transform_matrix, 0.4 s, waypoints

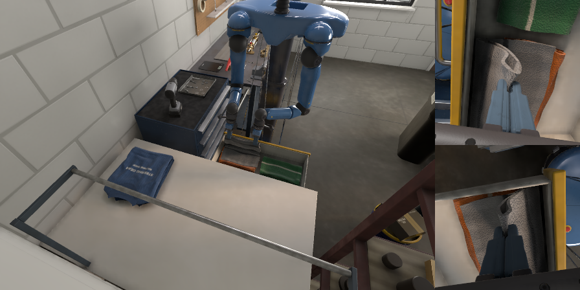R 332 -139 830, 17 2 -99, -98 -12 -17, 5. L 308 46 831, 17 2 -99, 98 12 17, 5. Base. Camera 1305 305 1902, -59 -33 -74, -47 88 -2
right matrix: 0.122 -0.978 0.167 0.332 -0.993 -0.121 0.018 -0.139 0.003 -0.168 -0.986 0.830; gripper: 0.005
left matrix: -0.124 0.978 0.166 0.308 0.992 0.122 0.022 0.046 0.002 0.167 -0.986 0.831; gripper: 0.005
base: 0.000 0.000 0.000

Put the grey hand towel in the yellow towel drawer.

right matrix: 0.123 -0.991 -0.047 0.399 -0.992 -0.123 -0.003 -0.127 -0.003 0.047 -0.999 0.775; gripper: 0.000
left matrix: -0.123 0.991 -0.047 0.370 0.992 0.123 -0.003 0.058 0.003 -0.047 -0.999 0.775; gripper: 0.000
